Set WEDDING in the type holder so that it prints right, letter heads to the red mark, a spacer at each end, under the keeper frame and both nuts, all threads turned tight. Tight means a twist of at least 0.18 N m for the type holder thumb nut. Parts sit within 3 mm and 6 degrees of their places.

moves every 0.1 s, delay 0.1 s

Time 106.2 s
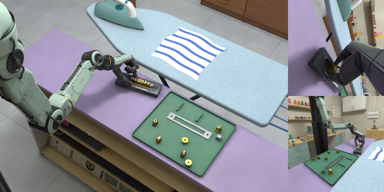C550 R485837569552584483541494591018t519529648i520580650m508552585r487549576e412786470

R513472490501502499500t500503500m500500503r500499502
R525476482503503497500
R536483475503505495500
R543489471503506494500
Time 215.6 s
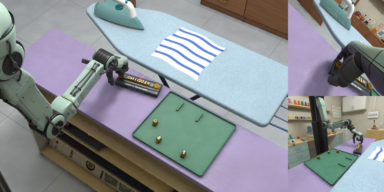C550 R468838570500600500538500593037t519520649i520598650m508552590r487548580e414786467

R514498497i499497500
R510491498i500494500
R505487499i500494500
R495488488
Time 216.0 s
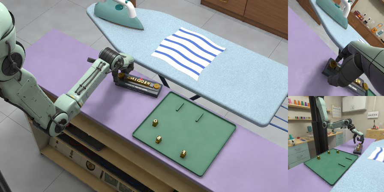C550 R472835569500600501538500593035t520519649i519594650m508552590r487548580e416786469

R488493476i500498500
R491503477
R497511485
R500513496
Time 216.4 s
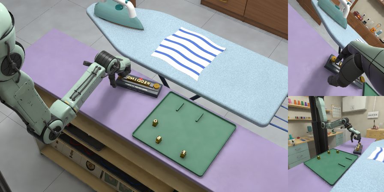C550 R469835560500600501538499593034t519520649i519593650m508552590r487548580e412788461

R500510504
R493506506
R487506506i500505500
R486506510i500507501
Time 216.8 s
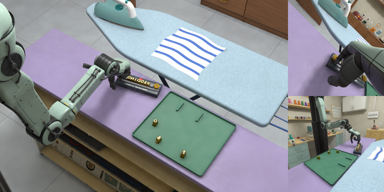C550 R467837562500600501538499592031t519520649i519587650m508552590r487548580e411788461

R491504514i500508501
R498502516i500510501
R505500516i499512500
R511499513i499512500
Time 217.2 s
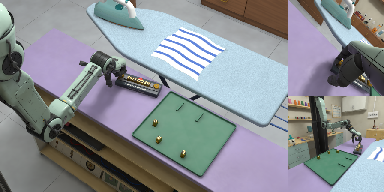C550 R464838568500600500538500593033t519520649i521591650m508552590r487548580e412787465

R514499508i498509500
R516500502
R514499497i500497500
R510492499i500494500
